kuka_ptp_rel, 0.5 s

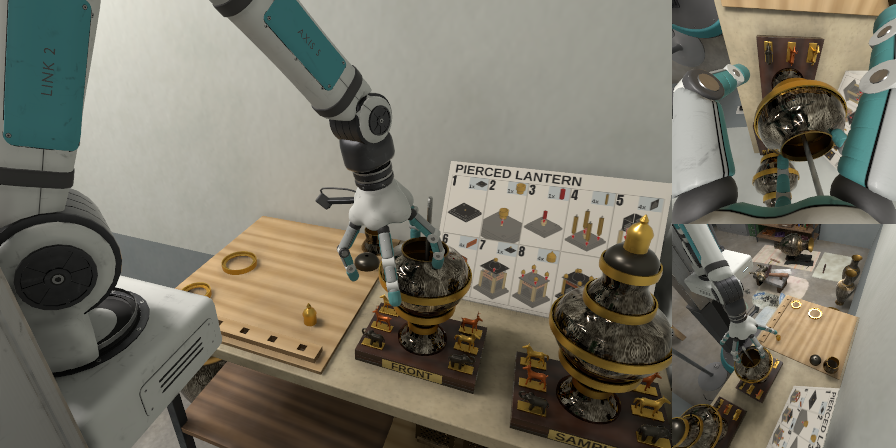R joints 33 12 127 -9 31 28, 433 -262 219, 12 -17 -98, 58 -79 20, 130, tips 0 -71 147, 112 -36 129, 45 59 146, -45 59 146, -113 -36 129. Torso joints 760. Base. Camera -187 -435 641, 80 36 -48, 38 -92 -5

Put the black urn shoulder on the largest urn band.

PTP_REL {A1 -0.09, A2 -1.68, A3 -0.31, A4 0.45, A5 1.97, A6 -0.45}
GRIP(112.7)
SET_middle({middle_x -3.7, middle_y -2.1, middle_z 0.5})
SET_ring({ring_x 2.7, ring_y -0.2, ring_z 0.2})
